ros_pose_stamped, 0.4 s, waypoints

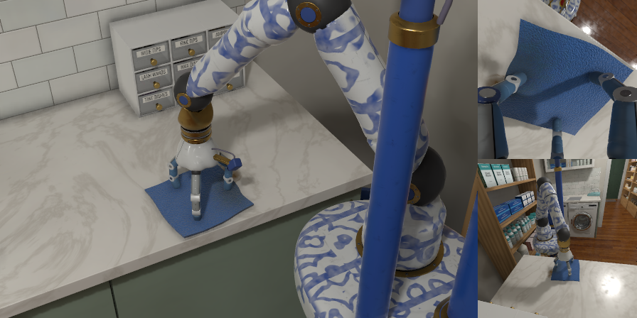R 388 258 917, 1 1 -100, 0 100 1, 109, tips 0 -62 147, 55 31 147, -54 31 146. Camera -604 642 1827, 71 -34 -61, -45 -89 -3
pose: {position: {x: 0.3876, y: 0.2583, z: 0.9173}, orientation: {x: 0.001, y: 1.000, z: 0.004, w: 0.003}}
gripper: {position: 0.1092}
thumb: {thumb_x: 0.0000, thumb_y: -0.0620, thumb_z: 0.1470}
index: {index_x: 0.0552, index_y: 0.0314, index_z: 0.1466}
middle: {middle_x: -0.0542, middle_y: 0.0307, middle_z: 0.1464}

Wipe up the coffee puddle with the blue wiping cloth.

pose: {position: {x: 0.3859, y: 0.1992, z: 0.9152}, orientation: {x: 0.002, y: 1.000, z: 0.004, w: 0.000}}
gripper: {position: 0.1113}
thumb: {thumb_x: 0.0000, thumb_y: -0.0660, thumb_z: 0.1470}
index: {index_x: 0.0548, index_y: 0.0305, index_z: 0.1469}
middle: {middle_x: -0.0542, middle_y: 0.0307, middle_z: 0.1474}
